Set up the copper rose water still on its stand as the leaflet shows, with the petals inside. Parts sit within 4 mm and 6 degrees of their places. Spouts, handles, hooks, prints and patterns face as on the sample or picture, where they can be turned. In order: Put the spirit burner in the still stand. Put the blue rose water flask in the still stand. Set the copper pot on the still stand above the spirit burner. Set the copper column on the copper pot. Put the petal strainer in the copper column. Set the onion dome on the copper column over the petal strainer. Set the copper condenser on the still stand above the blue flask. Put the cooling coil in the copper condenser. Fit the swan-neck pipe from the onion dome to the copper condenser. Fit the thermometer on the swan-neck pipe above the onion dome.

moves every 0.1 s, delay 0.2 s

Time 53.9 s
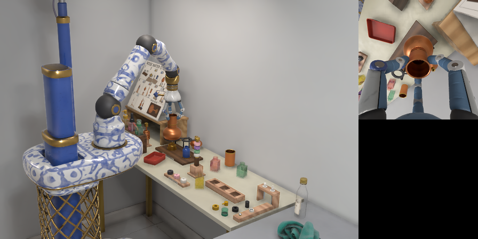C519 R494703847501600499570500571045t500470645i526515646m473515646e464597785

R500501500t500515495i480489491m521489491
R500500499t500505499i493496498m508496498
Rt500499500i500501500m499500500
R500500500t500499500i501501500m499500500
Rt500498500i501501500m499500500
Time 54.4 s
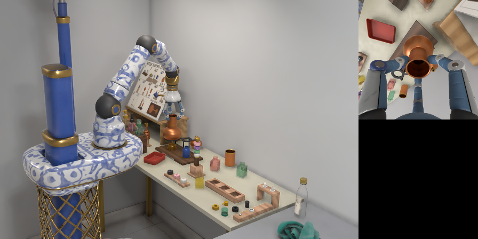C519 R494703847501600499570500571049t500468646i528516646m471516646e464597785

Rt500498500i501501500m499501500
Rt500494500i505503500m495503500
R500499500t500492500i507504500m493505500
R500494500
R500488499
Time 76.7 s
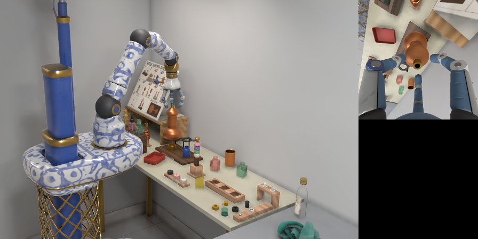C519 R495684847504600504582495558072t500455646i538522646m462521647e457588779

R532510480501501499500
R537520476501501498500
R540525474501500498500
R541526473
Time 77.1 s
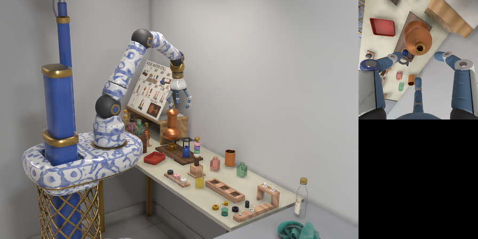C519 R507687840506600504582493557078t500453646i540523646m460523646e461589776

R540526473501500498500
R539526474
R540526474501500498500
R540525474501500498500
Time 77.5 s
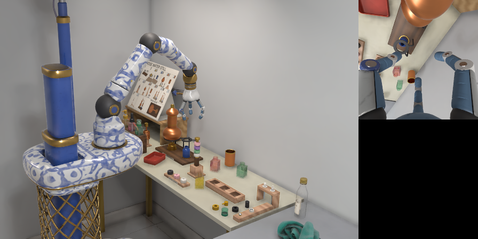C519 R526700827507600506582491557078t500453646i541523646m460523646e471594774

R541525474501500498500e526518489
R540526474501500498500
R541526473501500497500
R540525474
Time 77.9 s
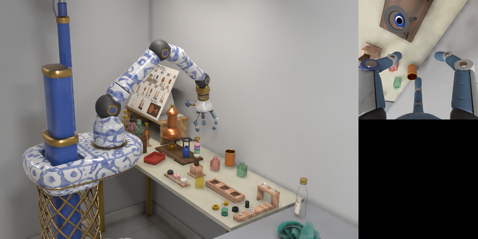C519 R543711816510599507581488557078t500453646i541523646m460523646e482602770

R540525474501500498500
R539525475501500498500
R536523476501501497500
R530519480
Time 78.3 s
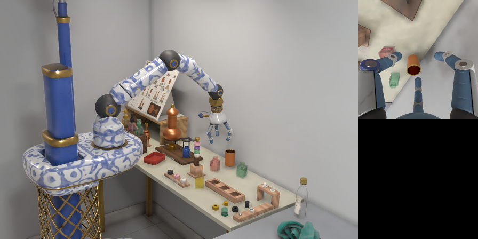C519 R558721806511599508581486557078t500453646i541523646m460523646e493613766

R520513486501500498500
R511507493
R505502497
hold
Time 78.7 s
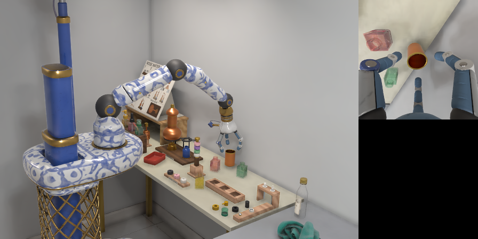C519 R567727800514599509581484557078t500453646i541523646m460523646e498620762

R500500500
hold
R500501500t500503500i498499500m502499500
R500506500t500505500i496498500m504498500
R500512501t500505500m504498500
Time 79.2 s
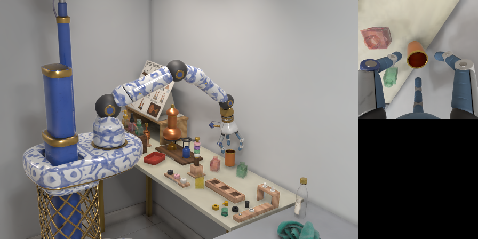C519 R567728800514599509581484557076t500454646i540523646m460523646e498621762

R500516502t500505500i496498500m504498500
R500517501t500505500i496498500m504498500
R500514500t500505500i496497500m504498500
R500509500t500505500i496497500m504498500
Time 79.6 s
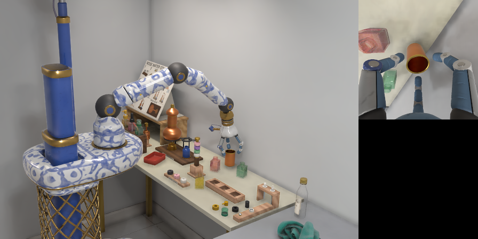C519 R567734800514599509581484557064t500461646i535521646m465520646e499624764

R499505500t500505500i496497500m504497500
Rt500505500i496498500m504497500
Rt500504500i496498500m504498500
Rt500504500i496498500m504498500
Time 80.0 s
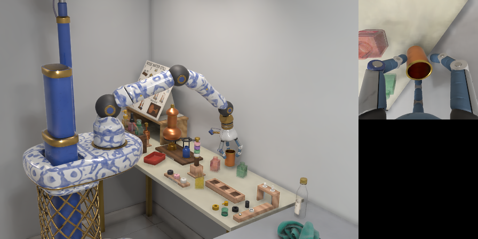C519 R567736800514599509581484557054t500466646i531518646m469518646e500626764

Rt500499500i496498500m504498500
Rt500501500i499500500m501499500
Rt500509497i490494496m511494496
Rt500518494i479488491m521488491
Rt500522491i473484486m527484486
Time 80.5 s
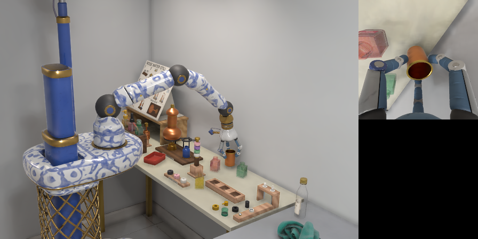C519 R567736800514599509581484557048t500469646i528516646m472516647e500626764

hold
R500498500i474485487m526485487
R500492500
R499483500
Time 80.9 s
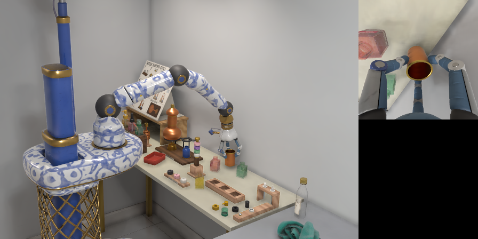C519 R567736800514599509581484557046t500470646i527516646m473515646e500626764

R496475502
R491468503
R483462506
R476457508
